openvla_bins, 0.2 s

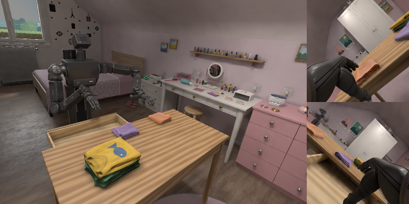R -406 56 1162, 29 96 -6, 60 -23 -77, 81, tips 13 -8 104, 18 85 105, 4 87 105, -11 88 102, -24 87 87. L -42 39 1315, 32 94 -9, -59 27 77, 71, tips 13 2 105, 17 -83 106, 3 -82 106, -10 -82 102, -24 -83 88. Base. Camera 1387, 8 -92 -37

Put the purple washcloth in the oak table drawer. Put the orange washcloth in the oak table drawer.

155 135 116 126 129 125 255 128 128 128 128 128 128 128 128 128 128 128 128 128 128 128 134 134 122 126 128 127 224 128 128 128 128 128 128 128 128 128 128 128 128 129 127 128 128 128 128
